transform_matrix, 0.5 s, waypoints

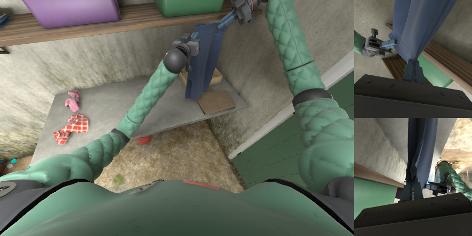R 844 -215 1349, 1 79 -61, -89 -27 -36, 4. L 768 -87 1333, 88 -45 11, 47 87 -15, 4. Base. Head 0 55. Camera 136 -3 1571, 57 0 -82, 0 -100 0
right matrix: 0.452 -0.892 0.012 0.844 -0.549 -0.268 0.791 -0.215 -0.703 -0.364 -0.611 1.349; gripper: 0.004
left matrix: 0.029 0.466 0.885 0.768 -0.186 0.872 -0.453 -0.087 -0.982 -0.151 0.112 1.333; gripper: 0.004
base: 0.000 0.000 0.000
head: 0.000 0.960

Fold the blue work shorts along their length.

right matrix: 0.451 -0.893 0.011 0.849 -0.548 -0.266 0.793 -0.217 -0.705 -0.363 -0.609 1.347; gripper: 0.002
left matrix: 0.025 0.462 0.887 0.773 -0.185 0.874 -0.450 -0.088 -0.982 -0.152 0.107 1.330; gripper: 0.000
base: -0.061 -0.050 0.130
head: 0.003 0.959
